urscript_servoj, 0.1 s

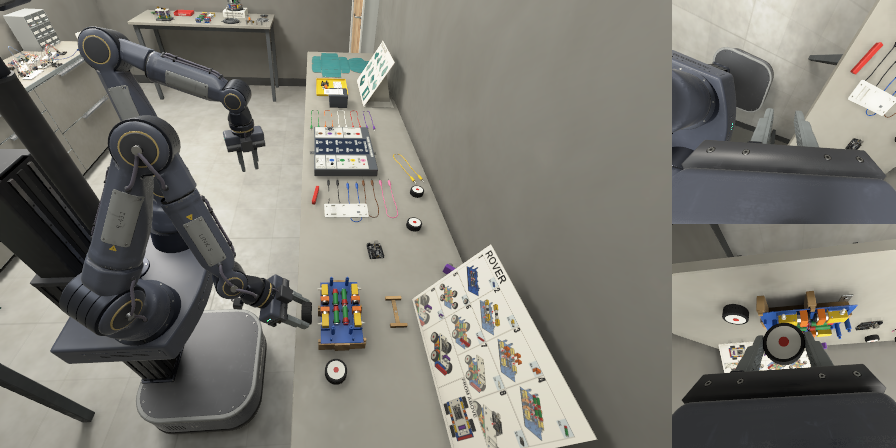R joints -58 51 -58 136 -14 -29 36, 459 -159 114, 71 -1 -71, 2 100 0, 56. L joints 8 -12 8 120 -19 72 -65, 289 274 273, 0 0 -100, 95 32 0, 30. Torso joints 525. Base. Camera 488 -560 853, 7 70 -71, 100 -6 4
servoj([-1.0207, 0.8929, -1.0091, 2.3725, -0.2521, -0.5131, 0.6345]) # right
rq_move(124) # right
servoj([0.1392, -0.2043, 0.1442, 2.0949, -0.3336, 1.2645, -1.1419]) # left
rq_move(186) # left
set_torso([0.525])
set_base([0.000, 0.000, 0.0000])

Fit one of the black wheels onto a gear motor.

servoj([-1.0066, 0.9107, -0.9993, 2.3691, -0.2474, -0.5289, 0.6355]) # right
rq_move(148) # right
